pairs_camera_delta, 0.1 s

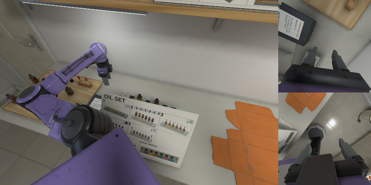R 376 300 133, 0 64 77, 60 61 -51, 94. L -202 -78 763, 1 65 76, 0 -76 65, 50. Base. Head 53 50. Camera 1537, 0 -64 -77

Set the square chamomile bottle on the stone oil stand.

R: position x=+0 y=+0 z=+0 | L: position x=-89 y=-15 z=+13 rotation rx=+0.0 ry=-21.8 rz=-24.7 | base forward=+0 left=+0 turn_left=+0.0 | head pan=-0.1 tilt=+0.0
